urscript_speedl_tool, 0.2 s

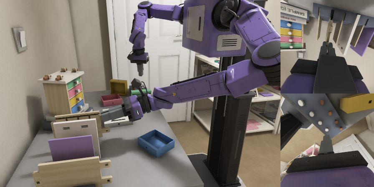R -5 310 1125, 6 98 16, -94 0 35, 0. L -128 312 602, -96 23 -16, 17 0 -99, 8. Base. Camera 428, -1 36 93, 100 3 0

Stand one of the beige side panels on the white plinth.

speedl(in_tool([0.000, 0.000, 0.000, 0.00, 0.00, 0.00]), a=5) # right
rq_move(255) # right
speedl(in_tool([-0.211, -0.010, -0.047, -0.06, 0.55, -0.04]), a=5) # left
rq_move(254) # left
set_base([0.000, 0.000, 0.00])
